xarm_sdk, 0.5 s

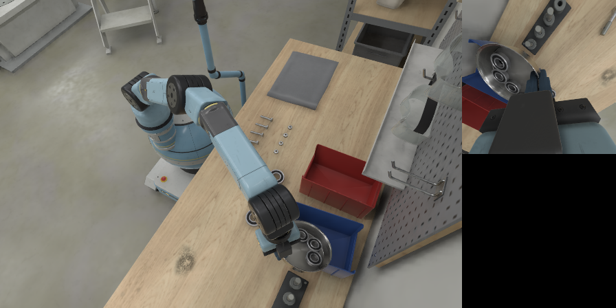R 515 827 204, 11 18 -98, 76 -65 -4, 7. Camera 683 859 982, -41 -33 -85, -50 86 -10
arm.set_servo_cartesian([515.0, 826.7, 204.2, -177.8, -12.0, 49.3])
arm.set_gripper_position(65)

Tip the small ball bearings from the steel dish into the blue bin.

arm.set_servo_cartesian([491.4, 824.8, 233.2, -197.8, -23.8, 55.3])
arm.set_gripper_position(0)
